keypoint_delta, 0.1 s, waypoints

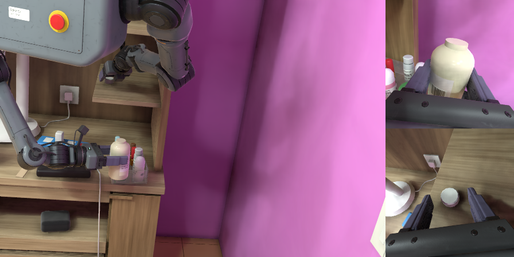R -244 602 1811, -35 61 71, 89 0 45, 66. L -142 743 1433, 90 7 43, 43 0 -90, 64. Base. Camera 1560, 5 39 92, 99 -14 0

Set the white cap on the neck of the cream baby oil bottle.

R496508511498498500498499500 L500499500496500509505500491 B500500500
